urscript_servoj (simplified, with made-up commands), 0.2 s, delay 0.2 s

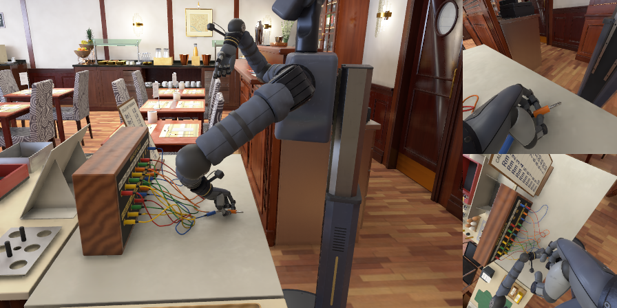R joints 79 56 -38 124 -70 96 -31, 398 -129 520, -2 91 -41, 32 -38 -87, 11, tips 17 29 106, 17 66 108, 6 43 74, -10 41 66, -21 39 59. L joints 52 32 -101 90 107 -53 -49, 278 58 10, -49 11 -87, 17 99 2, 1, tips 18 -35 105, 19 -57 107, 6 -45 63, -10 -42 56, -22 -42 51. Torso joints 790. Camera -27 1197 635, 25 -92 -31, -96 -26 1
right: servoj([1.3819, 0.9780, -0.6693, 2.1643, -1.2178, 1.6798, -0.5341])
right: rq_move(227)
right: set_thumb([0.017, 0.029, 0.106])
right: set_index([0.017, 0.066, 0.108])
right: set_middle([0.006, 0.043, 0.074])
right: set_ring([-0.010, 0.041, 0.066])
right: set_little([-0.021, 0.039, 0.059])
left: servoj([0.9094, 0.5631, -1.7554, 1.5686, 1.8679, -0.9226, -0.8622])
left: rq_move(252)
left: set_thumb([0.018, -0.035, 0.105])
left: set_index([0.019, -0.057, 0.107])
left: set_middle([0.006, -0.045, 0.063])
left: set_ring([-0.010, -0.042, 0.056])
left: set_little([-0.022, -0.042, 0.051])
set_torso([0.790])

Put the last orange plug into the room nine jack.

right: servoj([1.3829, 0.9767, -0.6698, 2.1651, -1.2181, 1.6798, -0.5324])
right: rq_move(226)
right: set_middle([0.006, 0.044, 0.074])
left: servoj([0.9831, 0.4835, -1.7756, 1.6033, 1.7983, -0.9206, -0.7096])
left: rq_move(255)
left: set_thumb([0.019, -0.040, 0.103])
left: set_index([0.020, -0.049, 0.103])
left: set_middle([0.006, -0.045, 0.062])
left: set_ring([-0.010, -0.043, 0.056])
